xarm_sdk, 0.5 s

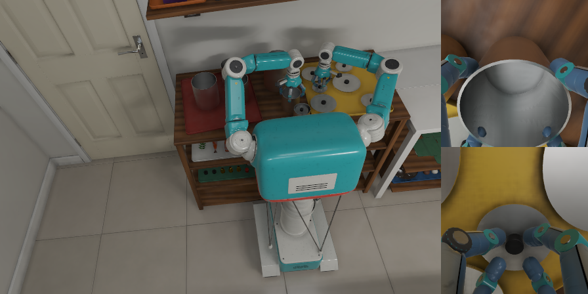R 512 -199 36, 0 0 -100, 0 100 0, 27, tips 0 -20 123, 20 0 123, 0 20 123, -21 0 123. L 413 -19 94, -1 0 -100, 34 94 0, 84, tips 0 49 123, 49 0 123, 0 -49 123, -49 0 123. Base. Camera -740 289 1267, 60 5 -80, -6 -99 -11
right.set_servo_cartesian([512.0, -199.3, 36.0, -179.8, 0.3, 179.8])
right.set_gripper_position(181)
right.move_thumb(0.0, -20.0, 122.9)
right.move_index(19.8, 0.0, 123.0)
right.move_middle(0.0, 20.2, 122.7)
right.move_ring(-20.5, 0.0, 122.8)
left.set_servo_cartesian([413.1, -19.0, 93.7, 180.0, -0.4, 160.1])
left.set_gripper_position(568)
left.move_thumb(0.0, 48.5, 122.9)
left.move_index(48.9, 0.0, 122.9)
left.move_middle(0.0, -49.2, 123.0)
left.move_ring(-48.9, 0.0, 123.1)
base.move(0.0, 0.0, 0.0)

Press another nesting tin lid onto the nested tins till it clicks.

right.set_servo_cartesian([512.4, -198.7, 22.5, -180.0, 0.4, 179.8])
right.set_gripper_position(128)
right.move_thumb(0.0, -16.0, 122.9)
right.move_index(15.6, 0.0, 122.8)
right.move_middle(0.0, 16.2, 122.7)
right.move_ring(-16.5, 0.0, 122.8)
left.set_servo_cartesian([413.0, -18.4, 90.3, 180.0, -0.4, 160.1])
left.set_gripper_position(423)
left.move_thumb(0.0, 49.5, 122.9)
left.move_index(48.9, 0.0, 123.9)
left.move_middle(0.0, -49.2, 124.0)
left.move_ring(-48.9, 0.0, 124.1)
base.move(0.1, 0.0, 0.0)
